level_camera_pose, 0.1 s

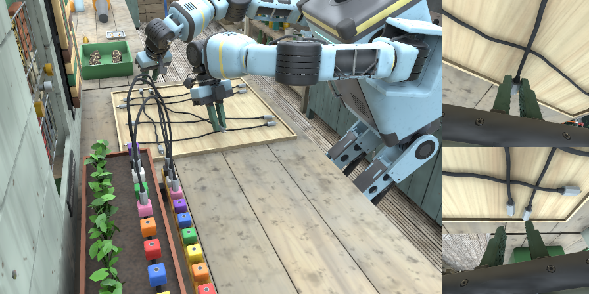R -253 509 1312, -30 86 41, -80 1 -60, 30. L -6 529 992, 21 93 -29, 80 0 60, 13. Base. Camera 577, 0 52 86, 100 0 0
R437627578470586541420501440030 L499632498521593471580500560013 B500500500

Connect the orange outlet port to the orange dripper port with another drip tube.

R438630577478586545411500455023 L498632498521593471580500559000
